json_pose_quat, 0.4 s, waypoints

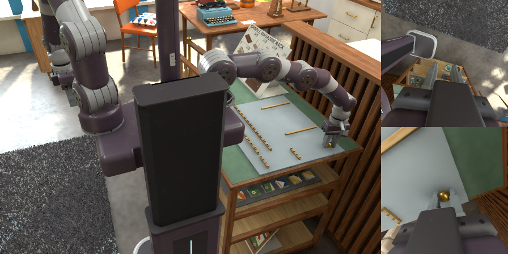R 5 -726 21, 0 0 -100, -27 -96 0, 27. L 306 274 299, 0 0 -100, 99 12 0, 34. Base. Camera -725 186 908, 74 -27 -62, -34 -94 -1
{"right": {"position": [0.005, -0.726, 0.021], "rotation": [0.002, -0.991, 0.137, 0.000], "gripper": 0.027}, "left": {"position": [0.306, 0.274, 0.299], "rotation": [0.002, 0.665, 0.747, 0.001], "gripper": 0.034}, "base": [0.000, 0.000, 0.000]}

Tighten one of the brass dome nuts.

{"right": {"position": [0.035, -0.699, 0.088], "rotation": [0.002, -0.994, 0.109, 0.002], "gripper": 0.000}, "left": {"rotation": [0.001, 0.665, 0.747, 0.001]}}
